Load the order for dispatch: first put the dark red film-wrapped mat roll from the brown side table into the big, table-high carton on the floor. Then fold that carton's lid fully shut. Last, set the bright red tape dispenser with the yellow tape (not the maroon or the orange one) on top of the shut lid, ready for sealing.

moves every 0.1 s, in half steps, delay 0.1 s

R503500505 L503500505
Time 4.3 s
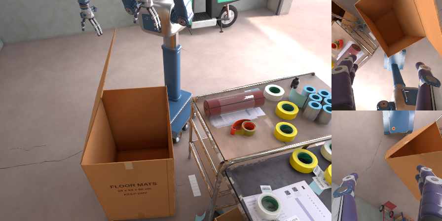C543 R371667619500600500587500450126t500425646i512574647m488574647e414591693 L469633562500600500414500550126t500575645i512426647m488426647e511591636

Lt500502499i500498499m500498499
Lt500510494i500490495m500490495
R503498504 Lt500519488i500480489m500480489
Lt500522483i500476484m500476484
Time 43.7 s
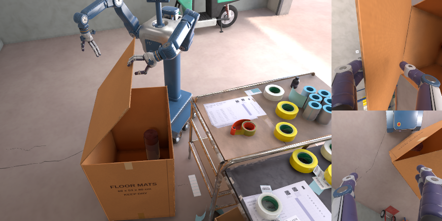C543 R358707624500600500587500450126t500425646i512574647m488574647e404643696 L449689538410544494544590503056t500537645i512464646m488464647e535648619

L575578495500500492500
L573582496500498492500
L569584496500498492500
L566584495500500492500
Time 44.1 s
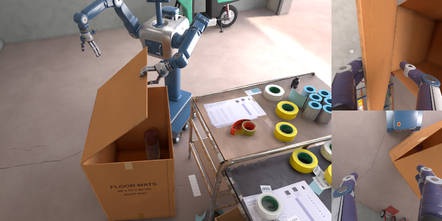C543 R358707624500600500587500450126t500425646i512574647m488574647e404643696 L464707537412548494548588503056t500537645i512464646m488464647e549654615

L562588496502500491500
L558594496502498491500
L552594496500498492500
L548594496500500492500
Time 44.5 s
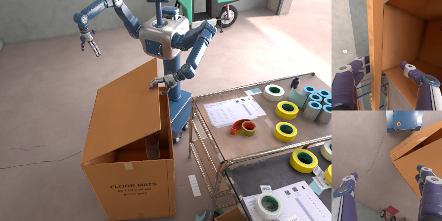C543 R358707624500600500587500450126t500425646i512574647m488574647e404643696 L476728535415552495552585504056t500537645i512464646m488464647e560664610

L542592498500500492500
L536586499500498492500
L528574498500498492500
L520558500
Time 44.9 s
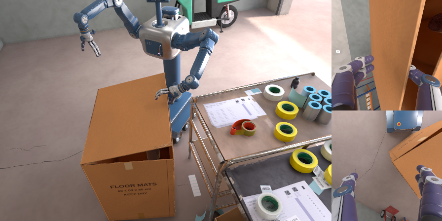C543 R358707623500600500587500450126t500425646i512574647m488574647e404643696 L484748534417556495556583504057t500538645i512464646m488464647e564674605

L513544502501498496500
L511536502
L509530502
L507530503500500498500
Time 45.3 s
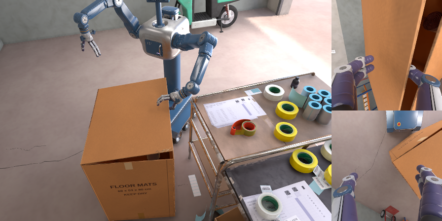C543 R358707624500600500587500450126t500425646i512574647m488574647e404643696 L485758533419558495558582504057t500538645i512464646m488464647e561678601

L511530504
L515526505500498498500
L525518505500498498500
L536512507
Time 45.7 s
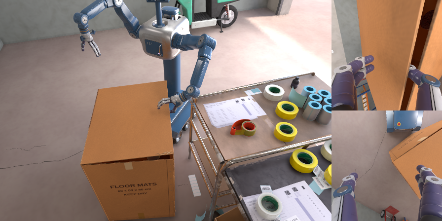C543 R358707623500600500587500450126t500425646i512574647m488574647e404643696 L487765533419558495558581504057t500538645i512464646m488464647e560680599

L542504508
L544498507
L542496508
L543492510
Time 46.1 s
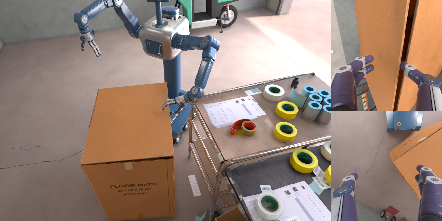C543 R358707624500600500587500450126t500425646i512574647m488574647e404643696 L494767533419558494558581504057t500538645i512464646m488464647e566684601

L541486510
L536482509
L526486509
hold
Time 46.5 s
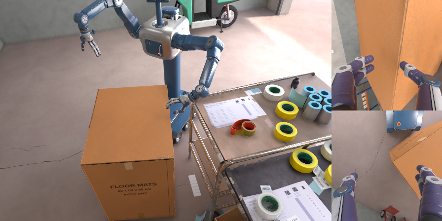C543 R358707624500600500587500450126t500425646i512574647m488574647e404643696 L501765533419558494558581504057t500538645i512464646m488464647e573687604

hold
hold
L522472508501506494500t500495500i500505500m500505500
L538450509500514488500
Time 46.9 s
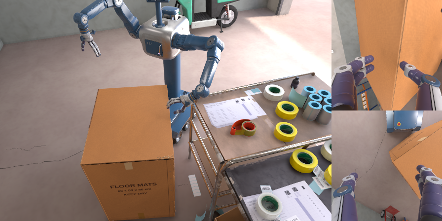C543 R358707623500600500587500450126t500425646i512574647m488574647e404643696 L501765534419559495559581504056t500537645i512464646m488464647e574687605

L564446505498526478500t500495500i500505500m500505500
L588456501498536468500i500502500
L601472496496544462500t500493499i500506499m500506499
L605490495496548458500t500498500i500502500m500502500
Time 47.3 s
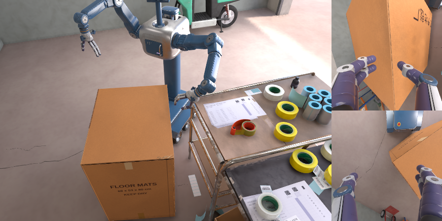C543 R358707624500600500587500450126t500425646i512574647m488574647e404643696 L516755532432573509572568488046t500532645i512469646m488469647e572683605

L606502497498548458500t500501500i500500501m500499500
L604510500498548458500i500498501
L604514500495548456500
L606514499495548456500
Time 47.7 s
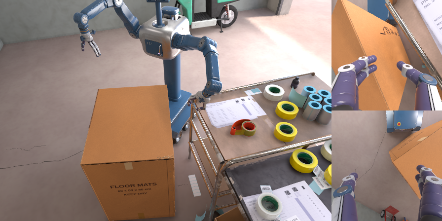C543 R358707624500600500587500450126t500425646i512574647m488574647e404643696 L539757530464590526579544458044t500531645i512470647m488470647e561684598

L602512500496548458500
L602510500495548456500
L601504496495546456500
L601496494495548456500
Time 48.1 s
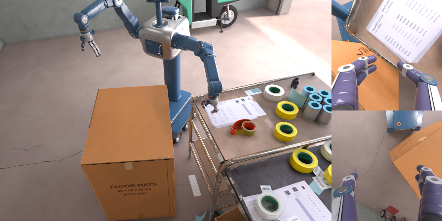C543 R358707623500600500587500450126t500425646i512574647m488574647e404643696 L562760528503596529569519430045t500531645i512470647m488469647e555688594

L600488492495550456500
L602480488495550456500
L599472484495548456500
L598472482495548456500
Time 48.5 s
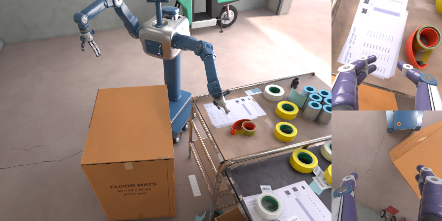C543 R358707624500600500587500450126t500425646i512574647m488574647e404643696 L585758523541590518542499409045t500531645i512470647m488469647e556688594

L596484483494546458500
L591500486494542460500
L572520492496534470500
L549530500498522480500
